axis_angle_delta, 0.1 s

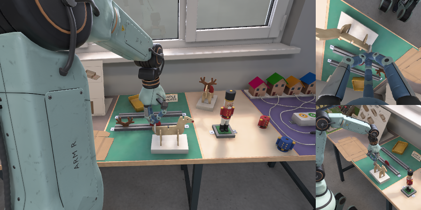R 385 -160 138, 1 -1 -100, 15 99 -1, 0, tips 0 -7 147, 6 3 148, -5 3 148. Base. Camera -144 -137 537, 84 -6 -53, -11 -99 -5

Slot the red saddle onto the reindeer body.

position: 0.2 -0.1 0.9; rotation: -0.28 -0.53 -0.80 1.9; thumb: 0.0 -0.4 -0.2; index: 0.0 0.0 -0.4; middle: -0.1 0.0 -0.4
base: 0.0 0.0 0.0
